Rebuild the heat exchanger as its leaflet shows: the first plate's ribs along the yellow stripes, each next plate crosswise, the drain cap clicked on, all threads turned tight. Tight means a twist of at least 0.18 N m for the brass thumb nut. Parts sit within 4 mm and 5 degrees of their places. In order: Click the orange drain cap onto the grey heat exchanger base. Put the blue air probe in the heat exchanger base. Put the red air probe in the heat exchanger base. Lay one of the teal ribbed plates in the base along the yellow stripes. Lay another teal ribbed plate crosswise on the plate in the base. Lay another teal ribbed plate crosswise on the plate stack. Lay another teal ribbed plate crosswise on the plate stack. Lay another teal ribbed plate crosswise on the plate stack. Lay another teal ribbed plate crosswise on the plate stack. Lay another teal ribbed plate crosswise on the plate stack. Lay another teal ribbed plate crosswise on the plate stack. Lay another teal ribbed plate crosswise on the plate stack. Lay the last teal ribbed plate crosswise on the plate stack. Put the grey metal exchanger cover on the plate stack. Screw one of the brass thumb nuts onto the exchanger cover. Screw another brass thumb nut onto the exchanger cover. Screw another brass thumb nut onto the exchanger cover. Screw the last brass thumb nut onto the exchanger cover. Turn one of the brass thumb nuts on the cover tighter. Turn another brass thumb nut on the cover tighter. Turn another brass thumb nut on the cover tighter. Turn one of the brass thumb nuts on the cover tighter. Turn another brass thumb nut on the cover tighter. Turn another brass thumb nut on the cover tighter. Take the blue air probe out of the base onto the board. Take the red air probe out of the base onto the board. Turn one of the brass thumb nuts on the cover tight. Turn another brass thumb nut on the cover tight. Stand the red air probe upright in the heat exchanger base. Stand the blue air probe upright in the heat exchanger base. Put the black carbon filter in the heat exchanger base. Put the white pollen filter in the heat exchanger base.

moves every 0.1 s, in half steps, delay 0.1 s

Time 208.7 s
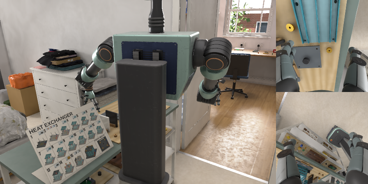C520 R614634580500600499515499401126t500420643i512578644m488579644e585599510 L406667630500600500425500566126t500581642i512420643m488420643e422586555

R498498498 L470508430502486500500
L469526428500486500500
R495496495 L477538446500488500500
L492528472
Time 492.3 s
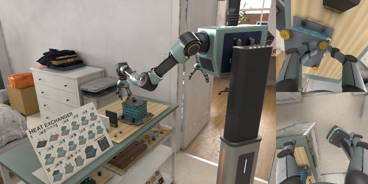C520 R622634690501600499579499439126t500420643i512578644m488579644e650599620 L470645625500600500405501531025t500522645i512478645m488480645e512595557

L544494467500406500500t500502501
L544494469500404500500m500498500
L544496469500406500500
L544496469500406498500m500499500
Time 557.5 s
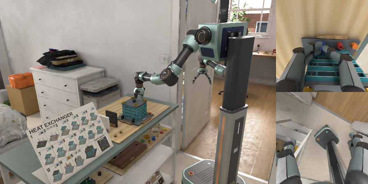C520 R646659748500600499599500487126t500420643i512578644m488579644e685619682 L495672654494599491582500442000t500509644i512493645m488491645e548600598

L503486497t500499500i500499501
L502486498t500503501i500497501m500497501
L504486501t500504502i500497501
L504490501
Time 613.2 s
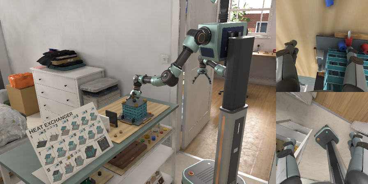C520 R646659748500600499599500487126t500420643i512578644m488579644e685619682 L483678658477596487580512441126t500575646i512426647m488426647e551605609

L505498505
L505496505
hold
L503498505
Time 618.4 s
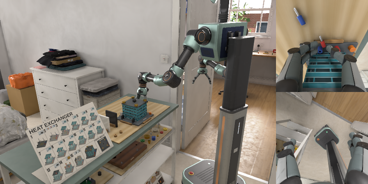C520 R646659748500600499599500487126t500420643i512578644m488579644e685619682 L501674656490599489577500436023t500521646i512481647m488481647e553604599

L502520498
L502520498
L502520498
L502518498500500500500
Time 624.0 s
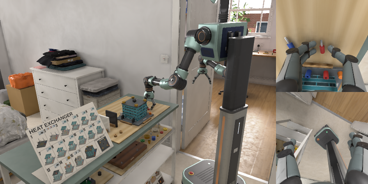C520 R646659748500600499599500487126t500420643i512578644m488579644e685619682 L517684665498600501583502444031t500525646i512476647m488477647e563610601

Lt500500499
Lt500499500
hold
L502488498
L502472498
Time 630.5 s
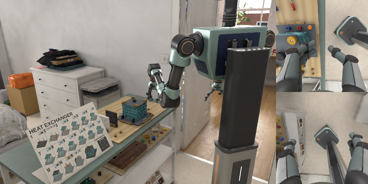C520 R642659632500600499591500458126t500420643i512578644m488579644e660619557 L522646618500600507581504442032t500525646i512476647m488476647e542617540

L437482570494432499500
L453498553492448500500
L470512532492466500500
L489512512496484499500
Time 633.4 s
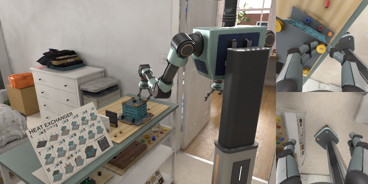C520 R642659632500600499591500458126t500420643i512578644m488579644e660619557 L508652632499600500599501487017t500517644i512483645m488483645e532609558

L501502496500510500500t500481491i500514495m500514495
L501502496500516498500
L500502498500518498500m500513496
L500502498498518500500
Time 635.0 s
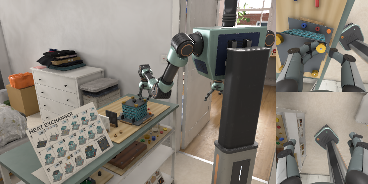C520 R642659632500600499591500458126t500420643i512578644m488579644e660619557 L508652632500600500590500457014t500516644i512484645m488486645e531610557

L502502500500508500500
L500498500500498500500
hold
hold
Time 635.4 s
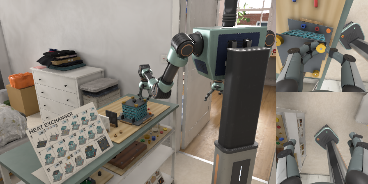C520 R642659632500600499591500458126t500420643i512578644m488579644e660619557 L508652632499600500589501455014t500516644i512483645m488486645e531610557

hold
hold
L500498500500508500500
L500498500500514500500
hold
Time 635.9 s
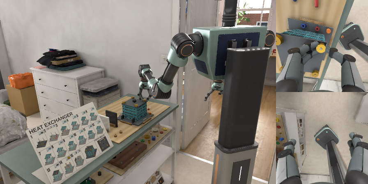C520 R642659632500600499591500458126t500420643i512578644m488579644e660619557 L508652632499600500589501455014t500516644i512483645m488486645e531610557

hold
Lt500485494i500512496m500508497
L500500500t500495498i500504499m500503499
Lt500501500i500499500m500499500
Lt500502500i500498500m500498500
Lt500502500i500497500m500496500
Lt500502499i500496500m500496500
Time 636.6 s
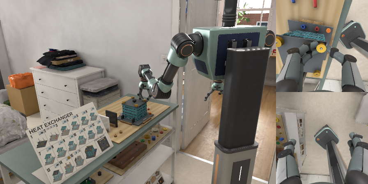C520 R642659632500600499591500458126t500420643i512578644m488579644e660619557 L508652632499600500587501451018t500519644i512482645m488485645e531610557

Lt500502500m500496501
Li500496501m500496501
Li500496501
Lm500496501
L502498498i500497501
L500488498
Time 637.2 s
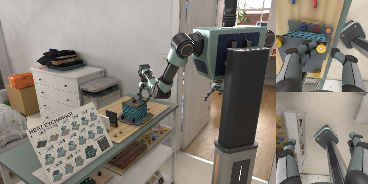C520 R642659632500600499591500458126t500420643i512578644m488579644e660619557 L508652632499600500587501451024t500521644i512479645m488482645e531610557

L498474498500504500500i500498501
L490456498500520500500t500502500i500500501m500498501
L480446496500542500500t500503501m500498501
L463454492500572500500t500503501i500500501m500498501
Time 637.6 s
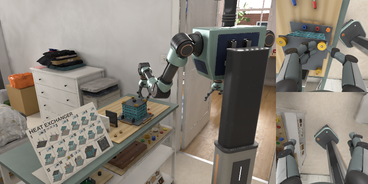C520 R642659632500600499591500458126t500420643i512578644m488579644e660619557 L507647632499600500584501445027t500521644i512476646m488479645e530609558

L449470489500594500500m500498501
L443486487500604500500
L445496488500606500500t500501500
L447498490500606500500m500499500
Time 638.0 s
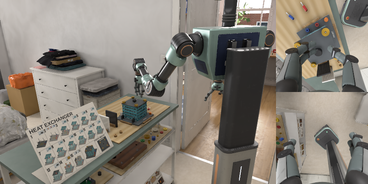C520 R642659632500600499591500458126t500420643i512578644m488579644e660619557 L497641630500600501534501406030t500524645i512476647m488477647e521605557

L447498490500606500500
L447500488500606500500
L449502489500606500500
L449502491500606502500
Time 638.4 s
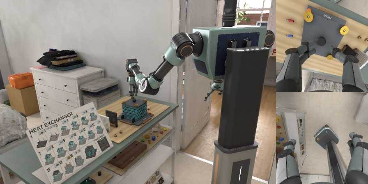C520 R642659632500600499591500458126t500420643i512578644m488579644e660619557 L485641628501600500458501409031t500525645i512476647m488476647e513601556

L449504491502604502500
L449512489500604500500
L455522490500598500500
L465532492500584500500
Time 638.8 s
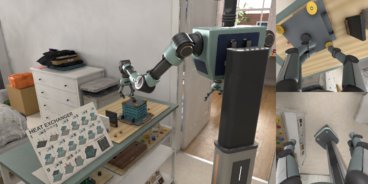C520 R642659632500600499591500458126t500420643i512578644m488579644e660619557 L474643627501600500406501465031t500525645i512476647m488476647e507597556

L481542494500562502500
L495536497502534502500
L502524498502512500500
L504512499
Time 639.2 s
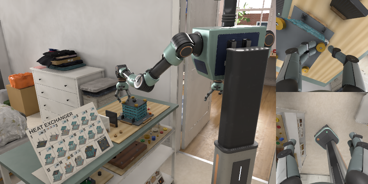C520 R642659632500600499591500458126t500420643i512578644m488579644e660619557 L468651626500600500401500512031t500525645i512476647m488476647e507596556

Li500499500
hold
Li500498501m500498501
Lt500498500i500500501m500501501
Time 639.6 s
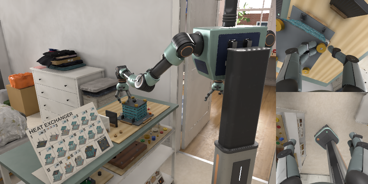C520 R642659632500600499591500458126t500420643i512578644m488579644e660619557 L468652626501600500401501513030t500525645i512477646m488477646e507596557

Lt500490500i500509501m500510501
Lt500489501i500511501m500511501
Lt500496499i500503499m500504499
Lt500489495i500508497m500507497
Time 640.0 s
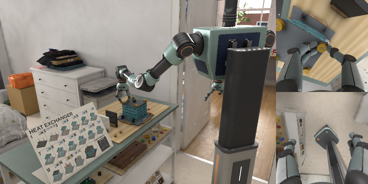C520 R642659632500600499591500458126t500420643i512578644m488579644e660619557 L468652626501600500401501513019t500519646i512482647m488483647e507596557

Lt500481490i500514494m500511495
L500506498500500502500t500480490i500516494m500513495
L500504498500506502500t500480490i500517494m500514495
L500504498500512500500t500480491m500513495
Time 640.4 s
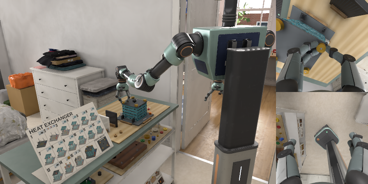C520 R642659632500600499591500458126t500420643i512578644m488579644e660619557 L468652626501600500401501513015t500516644i512483645m488486645e507596557

L500504498500516500500
L501504496500516502500
L501504496500516502500
L501504496500518500500
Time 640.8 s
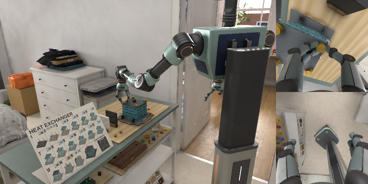C520 R642659632500600499591500458126t500420643i512578644m488579644e660619557 L468652626501600500403501523014t500516644i512483645m488486645e507596557

L501504496500518500500
L501504496500516502500
L503504497500514502500
L501504496500510500500
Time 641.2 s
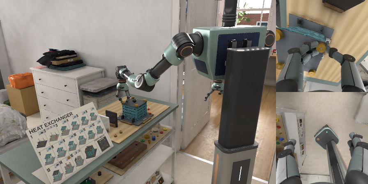C520 R642659632500600499591500458126t500420643i512578644m488579644e660619557 L468652626501600500406501535014t500515644i512483645m488486645e507596557

L501504496500508500500
L500498498500498500500
hold
hold
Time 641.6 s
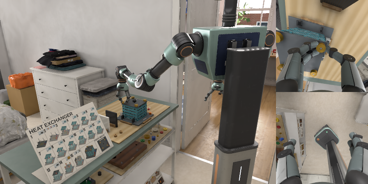C520 R642659632500600499591500458126t500420643i512578644m488579644e660619557 L468652626501600499408501538014t500516644i512483645m488487645e507596557

hold
hold
L502498498500508502500
L502498498500514502500
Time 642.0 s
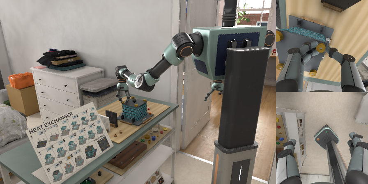C520 R642659632500600499591500458126t500420643i512578644m488579644e660619557 L468652626501600499407501538014t500515644i512483645m488486645e507596557

hold
L500498498502504500500
hold
hold
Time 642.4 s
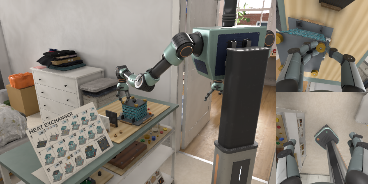C520 R642659632500600499591500458126t500420643i512578644m488579644e660619557 L468652626501600499409501542014t500515644i512482645m488486645e507596557

L500502498t500490496i500509497m500506498
L500504498t500499500i500501500m500501500
Lt500502500i500499500m500499500
L501502496t500503500i500497500m500497500
L501490496t500503499i500496500m500496500
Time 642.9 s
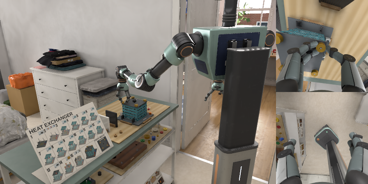C520 R642659632500600499591500458126t500420643i512578644m488579644e660619557 L468652626500600500410500543017t500517645i512481645m488486645e507596557

L503474497500496500500t500505500i500495501m500493501
L510458490500474500500t500505501i500496501m500492501
L522450482500450500500t500504501i500498501m500493501
L537464473500428500500m500496501
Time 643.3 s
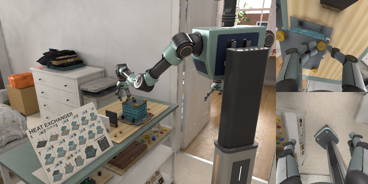C520 R642659632500600499591500458126t500420643i512578644m488579644e660619557 L469648626500600500406500535027t500522645i512477646m488479646e506596556

L544480467500412500500m500499500
L547492465500406500500t500501500
L547494465500402498500
L544496467500402498500
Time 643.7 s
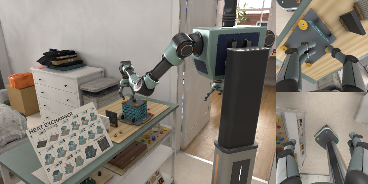C520 R642659632500600499591500458126t500420643i512578644m488579644e660619557 L477643619500600500403500476031t500524645i512476646m488476646e506600547

L544496467500406500500
L546504467500404500500
L547516465500400500500
L537530473500416500500
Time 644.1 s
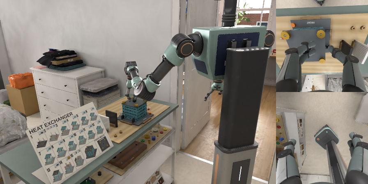C520 R642659632500600499591500458126t500420643i512578644m488579644e660619557 L486643612500600500443500418032t500525645i512476646m488476646e507603537

L522538484500442500500
L510530492500468500500
L503512497500488500500
hold
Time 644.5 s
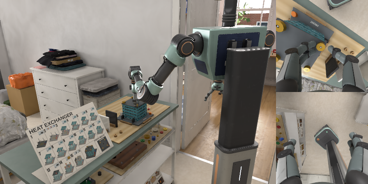C520 R642659632500600499591500458126t500420643i512578644m488579644e660619557 L492650609499600500486500401032t500525645i512476646m488476646e511606532

hold
L502498498500500500500
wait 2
L502500500
L502504500
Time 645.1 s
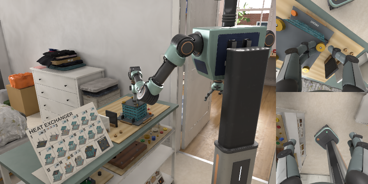C520 R642659632500600499591500458126t500420643i512578644m488579644e660619557 L491650609499600500487500401032t500525645i512476646m488476646e511606533

L502510500
L502512498
L502508498
Lm500499501
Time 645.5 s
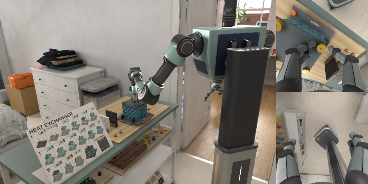C520 R642659632500600499591500458126t500420643i512578644m488579644e660619557 L491652609499600500487500401031t500525645i512477646m488477646e512606533

Li500499501
hold
Lt500495500i500504501m500504501
Lt500489500i500510501m500511501
Lt500499500i500500501m500501500
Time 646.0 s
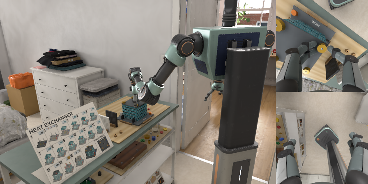C520 R642659632500600499591500458126t500420643i512578644m488579644e660619557 L492652610499600501487501401027t500522645i512478646m488478646e512607533

Lt500494497i500505498m500505498
Lt500486493i500509496m500508496
Lt500479490i500515494m500515494
Lm500513495
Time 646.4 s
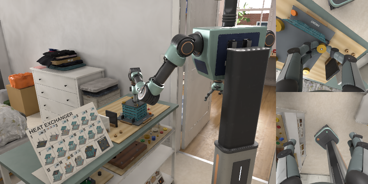C520 R642659632500600499591500458126t500420643i512578644m488579644e660619557 L492652609499600501487501401017t500518644i512484645m488484645e512607533

L501502496t500480492i500514496m500513496
L501502496498502500500t500481492
L501502496498508500500
L501502496498514500500i500514495
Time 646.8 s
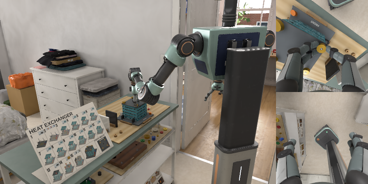C520 R642659632500600499591500458126t500420643i512578644m488579644e660619557 L491652609500600501486501401015t500517644i512484645m488485645e512606533

L501502496500516500500
L501502496500514500500
hold
L503502497498504502500
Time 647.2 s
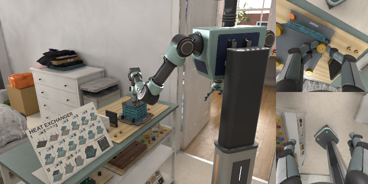C520 R642659632500600499591500458126t500420643i512578644m488579644e660619557 L491652609500600501476501403015t500517644i512484645m488486645e511606532

hold
hold
L501502496498510500500
L501502496498516500500
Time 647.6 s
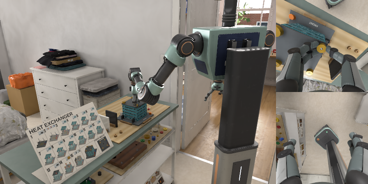C520 R642659632500600499591500458126t500420643i512578644m488579644e660619557 L491652609499600501474500403015t500517644i512484645m488486645e512607533

L503502497500512500500
hold
hold
L501502496498510500500
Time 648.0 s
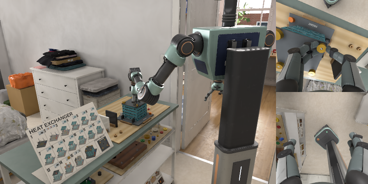C520 R642659632500600499591500458126t500420643i512578644m488579644e660619557 L491652609500600501468501405015t500517644i512484645m488486645e511606533

L501502496498516500500
L503502497498512502500
hold
L503502497500502500500
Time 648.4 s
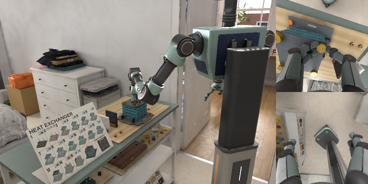C520 R642659632500600499591500458126t500420643i512578644m488579644e660619557 L491652609499600500461500408014t500517644i512484645m488487645e512606533

hold
hold
L501502496498510500500
L501502496498518500500
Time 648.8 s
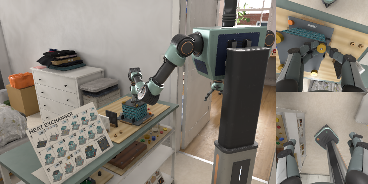C520 R642659632500600499591500458126t500420643i512578644m488579644e660619557 L491652609500600501459501409014t500517644i512484645m488487645e511606533

hold
hold
hold
L503502497500512502500
